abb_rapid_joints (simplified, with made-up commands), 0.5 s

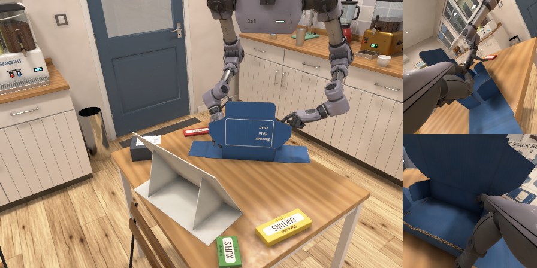R joints -34 -7 110 33 -47 -23, 240 -126 54, -7 42 -90, 99 17 0, 96, tips 15 -38 106, 29 132 104, 5 134 106, -19 133 102, -45 125 81. L joints -33 22 117 80 -68 -86, 208 166 121, 8 -40 -91, -18 90 -41, 0, tips 35 -79 95, 27 -111 121, 5 -39 69, -11 -36 63, -27 -36 59. Torso joints 643. Base. Camera 1444 123 810, -82 -27 -51, -29 96 -4
T_ROB_R: MoveAbsJ [-34.3,-7.0,110.4,32.7,-47.4,-23.3], v10, fine, tool0;
T_ROB_R: g_MoveTo 96.0;
T_ROB_R: Set_thumb [15.2,-37.9,106.4];
T_ROB_R: Set_index [29.0,132.3,104.5];
T_ROB_R: Set_middle [5.0,133.6,105.5];
T_ROB_R: Set_ring [-18.9,132.8,101.6];
T_ROB_R: Set_little [-45.0,125.3,81.3];
T_ROB_L: MoveAbsJ [-33.0,22.0,116.8,80.2,-67.8,-86.4], v10, fine, tool0;
T_ROB_L: g_MoveTo 0.0;
T_ROB_L: Set_thumb [34.9,-79.2,94.8];
T_ROB_L: Set_index [26.5,-110.9,121.4];
T_ROB_L: Set_middle [5.0,-39.1,68.6];
T_ROB_L: Set_ring [-11.0,-36.4,63.2];
T_ROB_L: Set_little [-26.7,-35.8,59.0];
Set_torso [643.1];
Set_base [0.0,0.0,0.0];

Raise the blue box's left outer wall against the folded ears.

T_ROB_R: MoveAbsJ [-34.3,-6.8,110.4,32.9,-47.4,-23.2], v10, fine, tool0;
T_ROB_R: Set_thumb [14.9,-38.8,105.6];
T_ROB_R: Set_index [28.8,132.5,104.4];
T_ROB_R: Set_middle [5.0,133.3,105.4];
T_ROB_R: Set_ring [-19.0,132.4,102.1];
T_ROB_R: Set_little [-45.1,125.5,81.5];
T_ROB_L: MoveAbsJ [-34.4,32.7,107.6,95.3,-58.8,-95.8], v150, fine, tool0;
T_ROB_L: Set_thumb [32.7,-78.3,94.3];
T_ROB_L: Set_index [26.7,-110.2,121.7];
T_ROB_L: Set_middle [5.0,-39.3,64.0];
T_ROB_L: Set_ring [-11.0,-37.4,58.2];
T_ROB_L: Set_little [-26.7,-35.8,54.0];
Set_base [0.1,-0.1,0.0];
